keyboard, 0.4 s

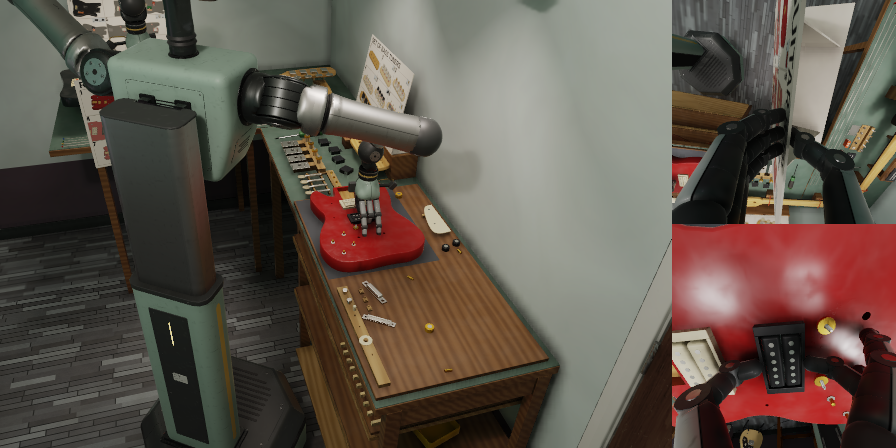R 108 1061 1505, -6 100 -6, 28 -4 -96, 42, tips 0 -32 129, 23 87 140, 0 28 131, -23 87 141. L -600 721 1793, -3 100 7, -42 -8 91, 0, tips 0 9 144, 23 -6 146, 0 -6 146, -23 -6 146. Base. Camera 1122, 1 59 81, 100 -2 0

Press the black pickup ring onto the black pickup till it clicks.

R> f1 x15 thumb 0 -2 0 middle 0 3 1
